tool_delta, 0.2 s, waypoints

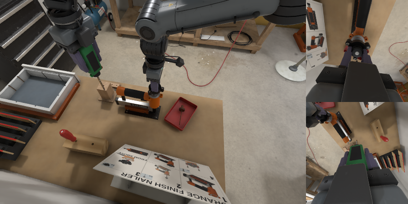R -199 306 338, 0 100 0, -54 0 -84, 46. L 4 488 389, 1 100 0, 22 0 97, 33. Base. Camera 1544, -1 85 53, 100 2 0

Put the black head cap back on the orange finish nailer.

R500500499500500500490 L503500503500500500467 B500500500
